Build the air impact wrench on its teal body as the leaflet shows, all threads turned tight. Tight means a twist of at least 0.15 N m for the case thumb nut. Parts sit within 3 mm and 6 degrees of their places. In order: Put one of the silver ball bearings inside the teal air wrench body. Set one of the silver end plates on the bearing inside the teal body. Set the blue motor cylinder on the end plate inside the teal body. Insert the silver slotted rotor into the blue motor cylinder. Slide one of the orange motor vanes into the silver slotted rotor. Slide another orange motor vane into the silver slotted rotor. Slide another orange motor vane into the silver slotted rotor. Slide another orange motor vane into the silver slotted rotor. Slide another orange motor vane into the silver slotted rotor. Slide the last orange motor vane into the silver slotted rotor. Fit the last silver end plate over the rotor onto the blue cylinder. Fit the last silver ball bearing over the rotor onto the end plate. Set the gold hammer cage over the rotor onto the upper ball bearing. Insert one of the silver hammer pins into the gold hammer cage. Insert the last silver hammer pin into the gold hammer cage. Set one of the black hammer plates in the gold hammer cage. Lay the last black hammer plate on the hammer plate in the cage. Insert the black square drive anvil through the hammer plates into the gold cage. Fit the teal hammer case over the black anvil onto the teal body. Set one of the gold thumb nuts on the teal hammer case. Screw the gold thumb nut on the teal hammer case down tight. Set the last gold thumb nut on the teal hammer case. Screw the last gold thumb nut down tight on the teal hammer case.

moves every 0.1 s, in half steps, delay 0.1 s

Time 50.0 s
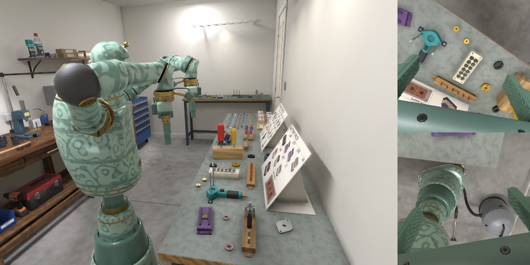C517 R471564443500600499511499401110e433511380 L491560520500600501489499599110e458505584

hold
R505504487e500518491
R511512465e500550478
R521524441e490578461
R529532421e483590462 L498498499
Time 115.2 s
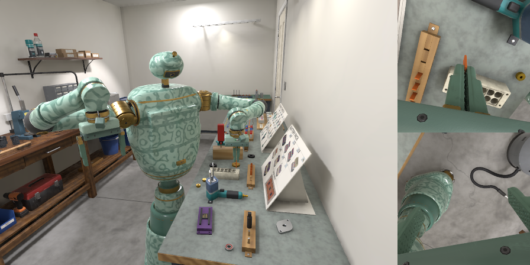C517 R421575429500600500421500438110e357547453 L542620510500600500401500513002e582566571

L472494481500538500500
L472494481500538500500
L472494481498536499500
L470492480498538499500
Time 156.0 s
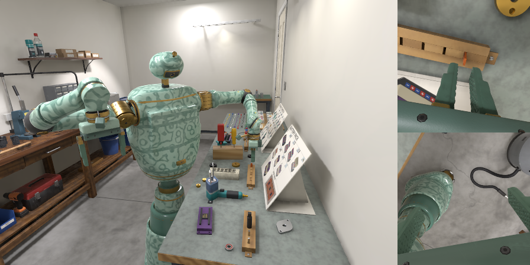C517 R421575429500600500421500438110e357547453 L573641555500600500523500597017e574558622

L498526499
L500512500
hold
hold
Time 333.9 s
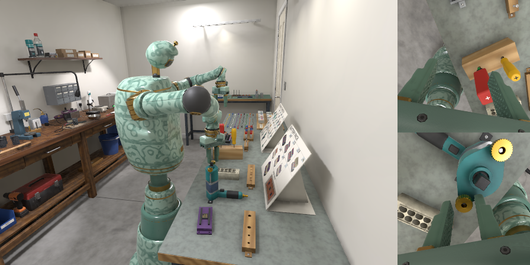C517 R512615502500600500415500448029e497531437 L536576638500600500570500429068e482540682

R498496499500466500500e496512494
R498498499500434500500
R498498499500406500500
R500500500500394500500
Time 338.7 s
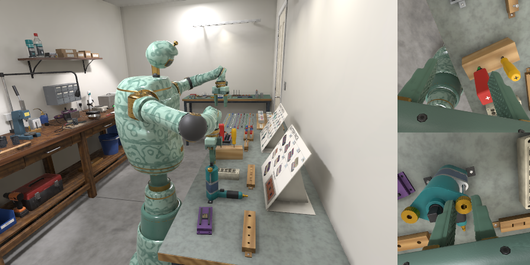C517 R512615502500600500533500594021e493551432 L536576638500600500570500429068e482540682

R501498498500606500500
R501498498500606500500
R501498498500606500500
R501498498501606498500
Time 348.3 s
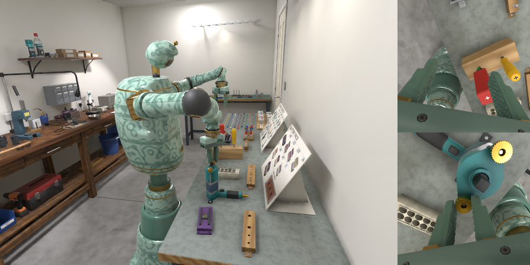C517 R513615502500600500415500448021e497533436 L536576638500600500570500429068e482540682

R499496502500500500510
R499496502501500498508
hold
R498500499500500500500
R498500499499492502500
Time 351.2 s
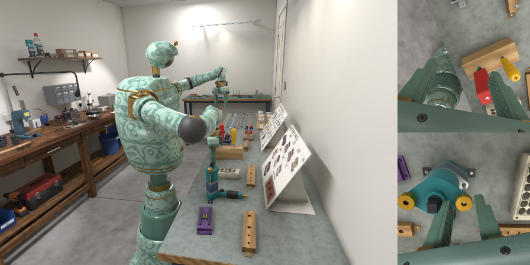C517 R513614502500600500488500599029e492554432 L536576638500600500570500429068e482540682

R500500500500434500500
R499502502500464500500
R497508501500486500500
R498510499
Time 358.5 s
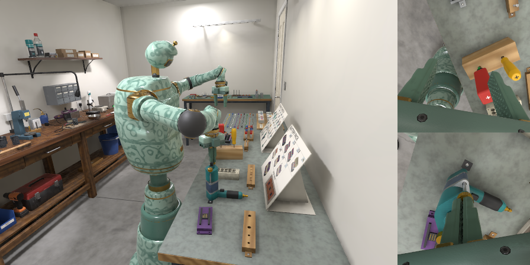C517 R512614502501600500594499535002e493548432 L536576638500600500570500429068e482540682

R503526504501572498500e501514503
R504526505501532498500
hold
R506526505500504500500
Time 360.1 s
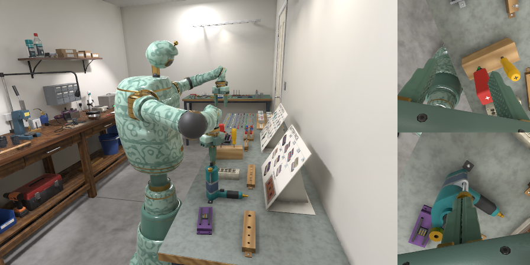C517 R512613502500600500576500565000e493550432 L536576638500600500570500429068e482540682

R499514502500496500500
R500516500500502500500
R500520500500516500500
R500524500500536500500
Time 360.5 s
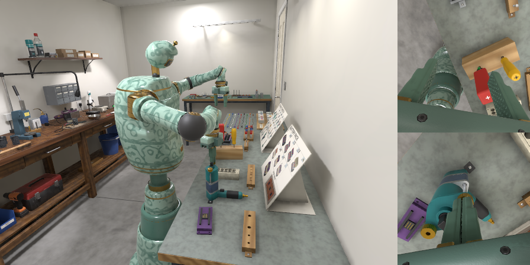C517 R512614502501600500569499573000e493551432 L536575638500600500570500429068e482540682

R500526500500570500500
R500526500500600500500
R499526502500612500500
R503526504501610498500
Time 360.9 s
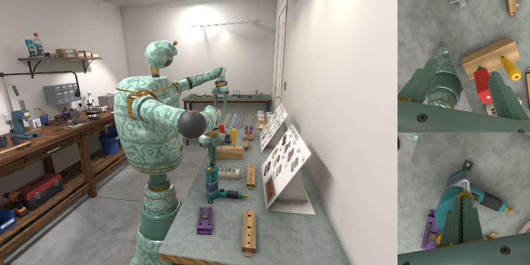C517 R512614502500600500594500535002e493549432 L536575638500600500570500429068e482540682

R504526505501570498500
R506526505501528498500
hold
hold
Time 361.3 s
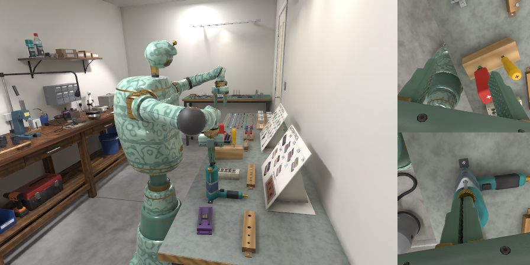C517 R511614501500600500599500486002e493547432 L535575638500600500570500429068e482540682

R508512506
R508500506500504500527
R508480506
R503460504501502498540
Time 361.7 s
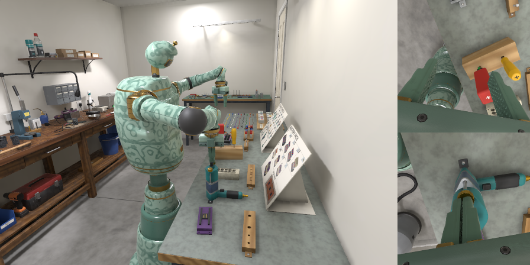C517 R512614502500600500599500485001e494546432 L536576638500600500571500429068e482540682

R497438501501502498513
R496424498501502498519e492454494
R500418500
R502420501
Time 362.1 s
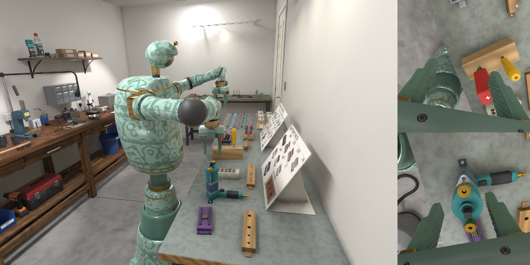C517 R512602502501600500599499484060e493539432 L536575638500600500570500429068e482539682

R499434502
R497450501
R498472499
hold
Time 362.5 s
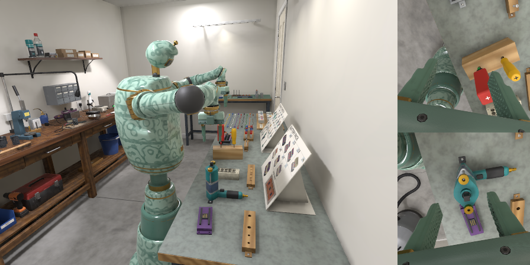C517 R512588502501600500599499483060e491529432 L536576638500600500570500429068e482539682

hold
hold
hold
hold
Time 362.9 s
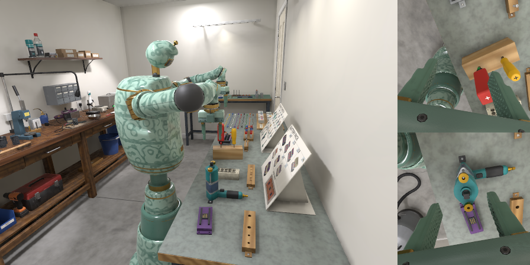C517 R512587502501600500599499483060e491528432 L536576638500600500570500429068e482539682

hold
hold
hold
hold
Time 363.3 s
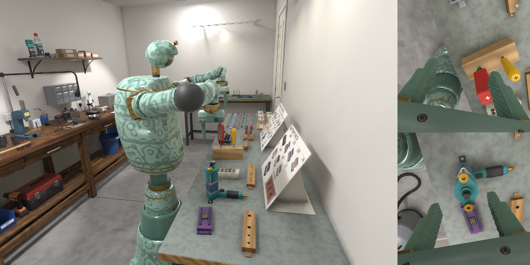C517 R512587502501600500599499483060e491528432 L536576638500600500570500429068e482539682

hold
hold
hold
hold
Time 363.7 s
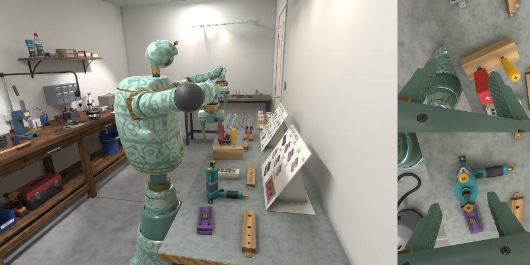C517 R512587502501600500599499483060e491528432 L536576638500600500570500429068e482539682

done
